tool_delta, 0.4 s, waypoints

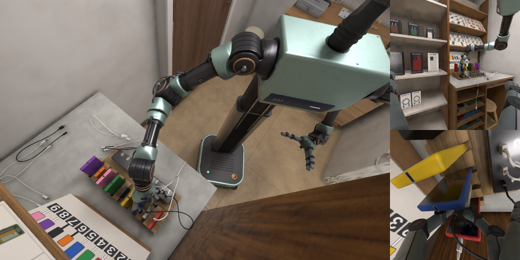R -102 834 32, 0 88 -48, 81 29 52, 59, tips 0 -13 146, 12 103 129, -12 24 147. L 590 801 300, -88 -20 -44, -45 5 89, 126, tips 0 96 132, 12 -103 128, -12 -103 128. Base. Camera 1848, 11 90 43, 99 -12 0

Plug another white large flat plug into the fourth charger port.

R503512425494508494499t500500500i500500500m500500500 L500501500500500500500t500500500i500500500m500500500 B500500500
